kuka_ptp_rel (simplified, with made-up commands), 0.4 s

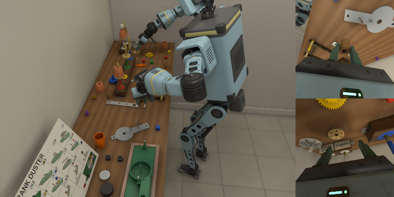R joints 112 29 -123 75 78 -28 38, 681 -185 895, 54 23 -81, -37 93 1, 82. L joints 83 120 -82 139 93 -57 -21, 241 452 970, 20 -15 -97, 62 79 1, 32. Torso joints 467. Base. Camera -331 1301 1877, 40 -64 -65, -86 -51 -2

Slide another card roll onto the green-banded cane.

R: PTP_REL {A1 -4.99, A2 -1.31, A3 3.10, A4 -9.42, A5 10.30, A6 0.61, A7 -16.01}
L: PTP_REL {A1 2.03, A2 -17.81, A3 11.56, A4 0.83, A5 -5.46, A6 -12.79, A7 31.73}
L: GRIP(30.5)
